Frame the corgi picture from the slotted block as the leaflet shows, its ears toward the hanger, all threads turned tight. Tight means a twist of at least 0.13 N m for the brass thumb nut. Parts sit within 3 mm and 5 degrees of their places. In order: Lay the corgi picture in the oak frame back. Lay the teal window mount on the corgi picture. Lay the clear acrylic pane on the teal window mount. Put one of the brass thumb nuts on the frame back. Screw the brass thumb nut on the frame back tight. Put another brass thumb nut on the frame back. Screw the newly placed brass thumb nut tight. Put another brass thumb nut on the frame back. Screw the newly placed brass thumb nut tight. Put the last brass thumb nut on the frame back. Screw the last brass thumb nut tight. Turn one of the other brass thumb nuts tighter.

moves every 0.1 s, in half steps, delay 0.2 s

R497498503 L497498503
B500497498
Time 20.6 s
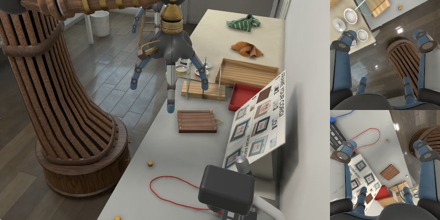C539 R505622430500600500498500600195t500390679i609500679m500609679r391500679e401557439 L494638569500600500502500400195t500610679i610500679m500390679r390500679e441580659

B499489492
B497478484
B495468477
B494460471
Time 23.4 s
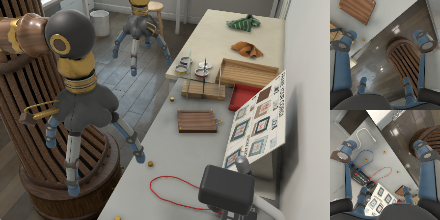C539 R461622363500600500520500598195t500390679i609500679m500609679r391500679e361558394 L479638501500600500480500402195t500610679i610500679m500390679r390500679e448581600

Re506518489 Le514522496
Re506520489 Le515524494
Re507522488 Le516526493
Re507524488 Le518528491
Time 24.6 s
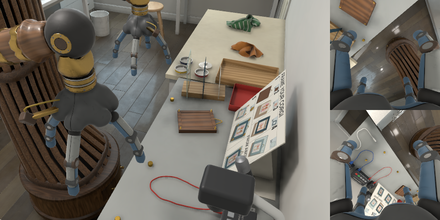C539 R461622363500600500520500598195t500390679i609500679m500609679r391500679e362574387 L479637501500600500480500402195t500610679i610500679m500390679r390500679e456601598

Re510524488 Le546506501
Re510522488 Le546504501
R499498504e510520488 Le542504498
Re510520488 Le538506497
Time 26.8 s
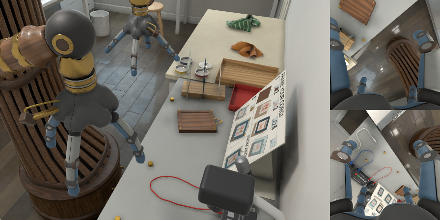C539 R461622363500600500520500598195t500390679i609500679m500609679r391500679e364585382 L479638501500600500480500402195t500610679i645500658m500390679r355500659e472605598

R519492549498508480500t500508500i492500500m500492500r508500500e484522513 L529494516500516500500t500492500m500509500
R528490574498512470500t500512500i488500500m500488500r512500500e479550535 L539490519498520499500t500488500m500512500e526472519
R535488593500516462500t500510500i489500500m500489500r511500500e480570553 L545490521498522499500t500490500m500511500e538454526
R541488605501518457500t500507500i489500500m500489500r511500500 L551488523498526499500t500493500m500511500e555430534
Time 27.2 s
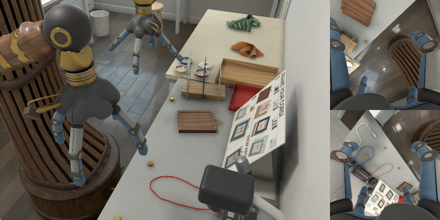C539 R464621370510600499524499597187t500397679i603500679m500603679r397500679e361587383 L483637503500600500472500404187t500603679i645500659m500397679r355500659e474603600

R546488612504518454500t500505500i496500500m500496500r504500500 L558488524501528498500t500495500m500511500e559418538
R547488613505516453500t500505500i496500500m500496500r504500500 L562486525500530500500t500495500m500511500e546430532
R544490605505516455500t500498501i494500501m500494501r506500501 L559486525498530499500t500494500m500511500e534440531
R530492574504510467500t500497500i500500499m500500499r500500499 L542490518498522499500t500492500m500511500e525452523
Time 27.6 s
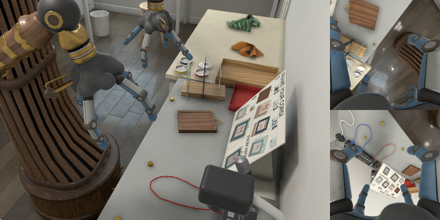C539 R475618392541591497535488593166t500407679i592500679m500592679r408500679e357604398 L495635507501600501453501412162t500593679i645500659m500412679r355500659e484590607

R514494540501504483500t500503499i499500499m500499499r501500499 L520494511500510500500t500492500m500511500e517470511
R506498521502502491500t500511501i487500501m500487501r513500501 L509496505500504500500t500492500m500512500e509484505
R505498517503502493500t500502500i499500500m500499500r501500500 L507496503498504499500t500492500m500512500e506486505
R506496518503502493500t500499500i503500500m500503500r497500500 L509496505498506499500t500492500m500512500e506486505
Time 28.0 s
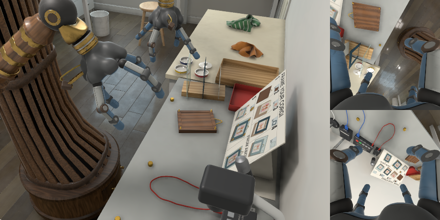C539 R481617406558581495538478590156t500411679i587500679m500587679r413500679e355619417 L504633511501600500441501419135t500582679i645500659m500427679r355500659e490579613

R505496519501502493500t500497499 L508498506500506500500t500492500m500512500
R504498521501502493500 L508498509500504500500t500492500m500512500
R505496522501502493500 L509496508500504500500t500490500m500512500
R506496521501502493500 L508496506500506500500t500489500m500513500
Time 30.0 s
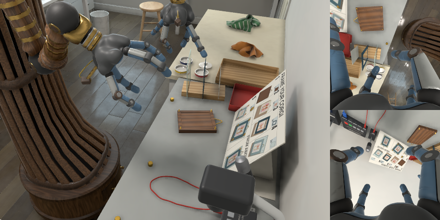C539 R490614425578562495536462585160t500410679i589500679m500589679r411500679e386635493 L515631515502600500427501432056t500538679i645500658m500462679r357500661e493572616

R505498517501502493500e499494533 L507498503500504500500i503500497r496500496
R507496523503504490500e496492543 L511496506500506500500r499500499
R517494542505506481500e488484572 L522494510501512498500r499500499
R525494561506506474500e476474596 L534492515500518497500r497500497
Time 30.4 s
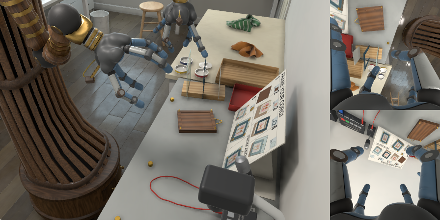C539 R492614429582558494535458584160t500410679i589500679m500589679r411500679e386634503 L517631516502600500424501435056t500538679i643500660m500462679r356500659e493571617

R527496568507506472500e478464613 L539490516498520499500r497500497
R531494576510506469500e480450623 L545490518500522500500
R536494583511506465500e473440622 L550488520501526498500
R536494583511506465500e464442607 L559486522500530497500
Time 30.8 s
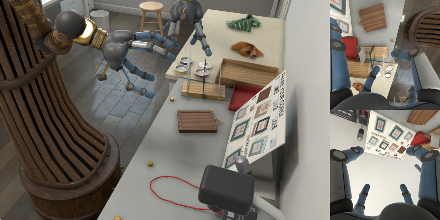C539 R499612443591540494529447580160t500410679i589500679m500589679r411500679e381626527 L526629519502600500415502447056t500538679i643500660m500462679r356500659e494567619

R533494581511506465500e460450581 L562486522500532497500
R530492574509504466500e459464554 L564486523501532498500
R526494563508502471500e464478532 L562486522503532497500
R521496550509502476500e477482522 L560486521501532496500
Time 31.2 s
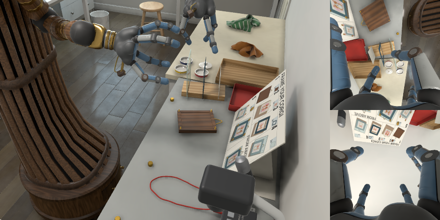C539 R506610459598519493518436575160t500410679i589500679m500589679r411500679e375617543 L538627524503600499406503466056t500538679i643500660m500462679r356500659e496562620

R517498539508500481500e497478526 L557486518500530497500
R511498527504500488500e508482522 L555486519501528498500
R504498511502500494500e508492509 L552488519503526497500
L546490517501522496500
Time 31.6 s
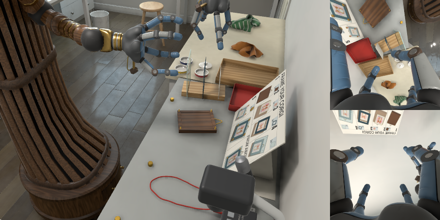C539 R512609470600502492507430571160t500410679i589500679m500589679r411500679e369610551 L553624529504600499400504492056t500538679i643500660m500462679r356500659e498555620

L538488513500520497500
L532490511501518498500e502500488
L530492511501516498500
L525494510501514498500
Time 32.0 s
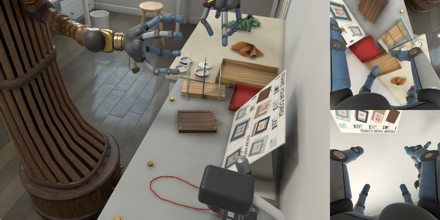C539 R512609470600502493506429570160t500410679i589500679m500589679r411500679e369610551 L563622533505600499400505509056t500538679i643500660m500462679r356500659e499553619

L522492508501512498500
L515494504501510498500
hold
L498496499500500497500
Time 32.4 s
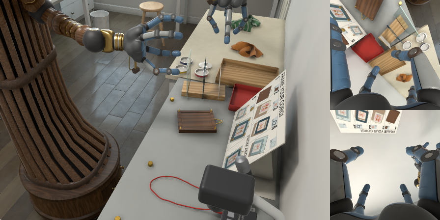C539 R512609471600502493506429570160t500410679i589500679m500589679r411500679e369610551 L568621535505600499402505518056t500538679i643500660m500462679r356500659e499552618

hold
hold
hold
hold
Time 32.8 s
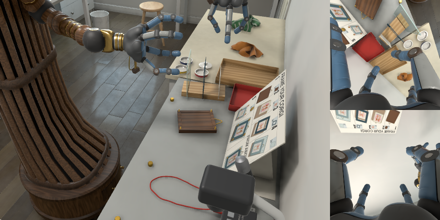C539 R512609471600502493506429570160t500410679i589500679m500589679r411500679e369610551 L568621535506600499402506518056t500538679i643500660m500462679r356500659e499551618

R495498496 L495498493
hold
hold
hold
R496500499
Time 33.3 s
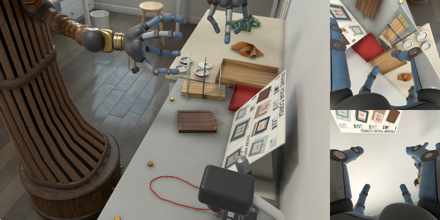C539 R511609470600502493506429570160t500410679i589500679m500589679r411500679e369610551 L568621535506600499402506518056t500538679i643500660m500462679r356500659e500552618

R497508497e504510498 L496506499e502508494
R497520497e506524499 L496518499e502520494
R497532497e506536499 L497530497e502532494
R497540497e503542497 L498540499e501540493
R498550499e498546493 L498550499e499546492
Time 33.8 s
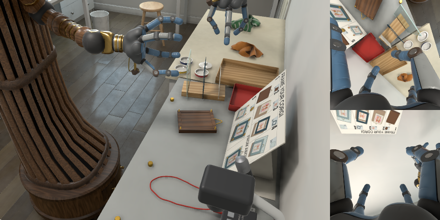C539 R511612470600502493506429570160t500410679i589500679m500589679r411500679e369614551 L568624535506600499402506518056t500538679i643500660m500462679r356500659e500555618

R498546499e501544496 L496546499e501546493
R496538499e504542498 L496538499e501542493
R496536499e506542499 L496534499e502540494
R496542499e504544498 L497540497e501544493
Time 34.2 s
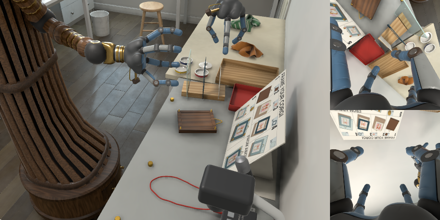C539 R512621470600502493506429570160t500410679i589500679m500589679r411500679e368621550 L568634535506600499402506518056t500538679i643500660m500462679r356500659e499563618

R498540499e504544498 L498540499e501542493
R498538499e504542498 L498538499e501540493
R497538497e504542498 L497538497e502540494
R497540497e506542499 L496538499e502542494
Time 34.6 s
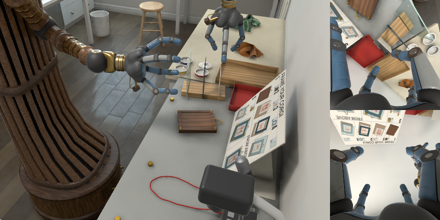C539 R511631470600502493506429570160t500410679i589500679m500589679r411500679e368633550 L568643535506600499402506518056t500538679i643500660m500462679r356500659e499574618

R497540497e504544498 L496538499e502542494
R498540499e504544498 L498540499e501542493
R498538499e506542499 L498538499e501542493
R497538497e506540499 L497536497e502540494
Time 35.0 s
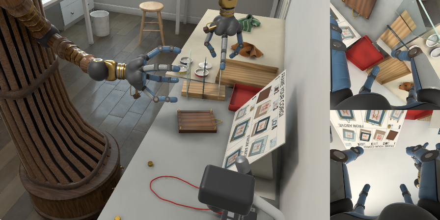C539 R511639470600502493506429570160t500410679i589500679m500589679r411500679e368639550 L568651535506600499402506518056t500538679i643500660m500462679r356500659e499581618

R496536499e506540499 L496534499e501538496
R496528499e509538502 L496528499e502536494
R498516499e509528502 L498516499e502526494
R498506499e507514501 L498504499
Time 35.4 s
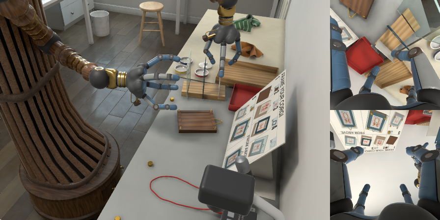C539 R511648470600502493506429570160t500410679i589500679m500589679r411500679e369650551 L568661535506600499402506518056t500538679i643500660m500462679r356500659e500591618

Re504504498
hold
hold
hold
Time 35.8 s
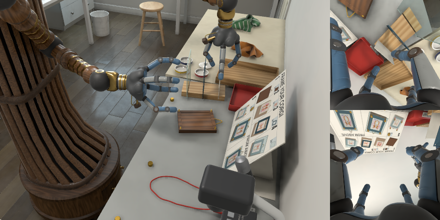C539 R511650470600502493506429570160t500410679i589500679m500589679r411500679e369652551 L568662535506600499402506518056t500538679i643500660m500462679r356500659e500593618

L501514498t500496500i503500497m500505500r498500498
L501526498t500495500m500506500
L501532498t500495500m500506500
L500530500t500499500i503500497m500502499
L500528500t500495498i502500498m500507497r498500498
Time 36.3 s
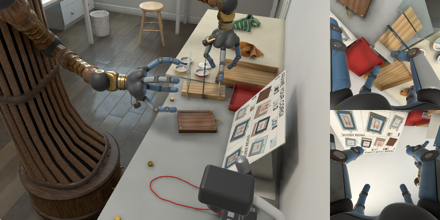C539 R511650470600502493506429570160t500410679i589500679m500589679r411500679e369652551 L569666535506600499402506518047t500534679i643500661m500467679r357500660e499595617

L498524499t500498500i504500497m500502500r497500497
L497514497t500497499i503500497m500505499r497500497
L496504499t500493497i499500500m500511495r501500500
Lt500499500i502500498m500501500r496500496
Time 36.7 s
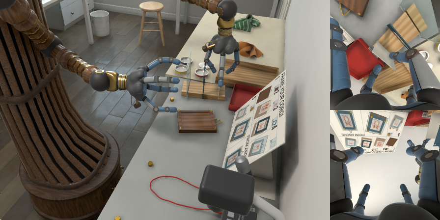C539 R511650470600502493506429570160t500410679i589500679m500589679r411500679e369652551 L569672535506600499402506518039t500530678i643500660m500471678r358500661e499598616

Lt500501502m500498502
Lt500500502m500498503
Lt500497501m500502502
Lt500495500m500504500
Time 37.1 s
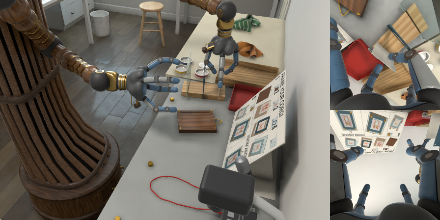C539 R511650470600502493506429570160t500410679i589500679m500589679r411500679e369652551 L569672535506600499402506518035t500528679i645500658m500474678r359500662e498598616

Lt500495500m500505500
Lt500495500m500505500
Lt500495500m500505500
Lt500495500m500505500
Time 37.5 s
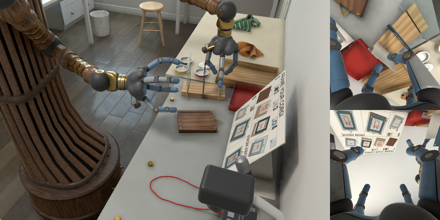C539 R511650470600502493506429570160t500410679i589500679m500589679r411500679e369652551 L569672535506600499402506518026t500523679i646500658m500478679r359500662e498598616

Lt500495500m500505500
Lt500495500m500505500
Lt500495500m500506500
Lt500495500m500506500
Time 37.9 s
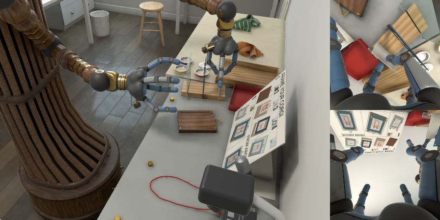C539 R511650470600502493506429570160t500410679i589500679m500589679r411500679e369652551 L569672535506600499402506518012t500516679i646500658m500484679r359500662e498598616

Lt500495500m500506500
Lt500495500m500506499
Lt500498499m500504498
Lt500494496i497500503m500511493r497500498
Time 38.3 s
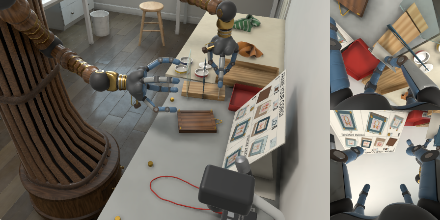C539 R511650470600502493506429570160t500410679i589500679m500589679r411500679e369652551 L569672535506600499402506518000t500510679i646500658m500490680r359500662e498598616

Lt500489492i492500506m500518488r501500501
Lt500486491m500521486r506500505
Li492500506m500520487r509500507
L500498497502500501500i492500506r509500507e503492490
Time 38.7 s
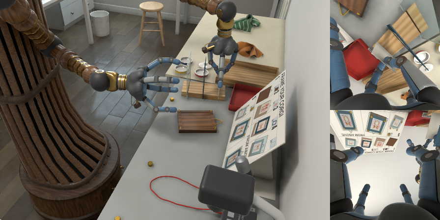C539 R511650470600502493506429570160t500410679i589500679m500589679r411500679e369652551 L569672535506600499402506518000t500508678i640500662m500492678r358500662e498598616

L505496497502500507500i492500505r506500505e509486474
L511494496501500511500i492500505r505500503
L507490495501500508500i492500505
L501486498i492500505r505500503
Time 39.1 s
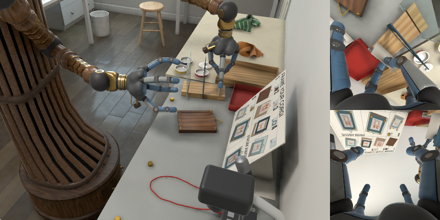C539 R511650470600502493506429570160t500410679i589500679m500589679r411500679e369652551 L570672535504600500402504518000t500508678i632500668m500492678r368500669e499597614

L498478499i491500505r506500504
L497470500i492500504r506500503
L497464497
L497462495500502500500
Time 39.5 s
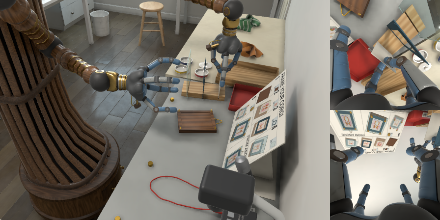C539 R511650470600502493506429570160t500410679i589500679m500589679r411500679e369652551 L571669534500600500402500518000t500508678i620500675m500492678r375500673e500594612

L493454492500508500500i498500501r504500502
L492450488500518500500e509468492
L487460474500538500500
L482478459502558501500
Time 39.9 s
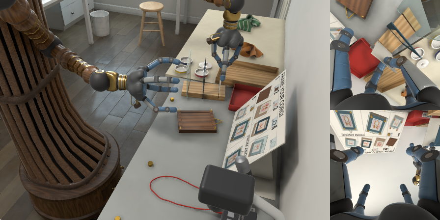C539 R511650470600502493506429570160t500410679i589500679m500589679r411500679e369652551 L570660533500600500403500522000t500508678i616500677m500492678r380500675e501589612

L480488455503566500500
L481490456500566500500
L478492457500564500500e504486473
L478492457500564500500
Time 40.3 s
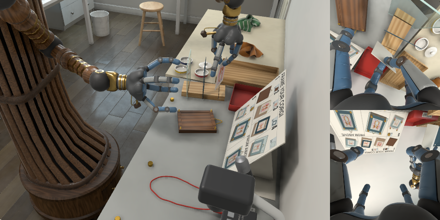C539 R511650470600502493506429570160t500410679i589500679m500589679r411500679e369652551 L567656526500600501421500561000t500508678i616500677m500492678r381500676e503587607

L478490454500566500500
L480490455500566500500
L478492457500564500500e502488468
L478492457500564500500
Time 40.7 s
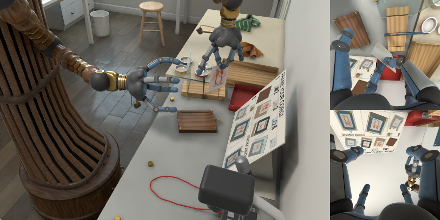C539 R511650470600502493506429570160t500410679i589500679m500589679r411500679e369652551 L564654517500600500454500589000t500508678i616500677m500492678r381500676e503585602

L478490457500566500500
L480490455500566500500
L480492455500566500500e500492462
L480492455500566500500e499490463
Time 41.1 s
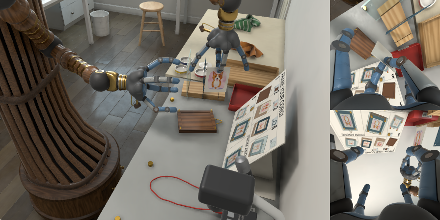C539 R511650470600502493506429570160t500410679i589500679m500589679r411500679e369652551 L559653507500600500509500600000t500508678i616500677m500492678r381500676e504582594

L478490457500564500500e499490463
L478490457500564500500e498488465
L478492457498566499500
L478492457498566499500
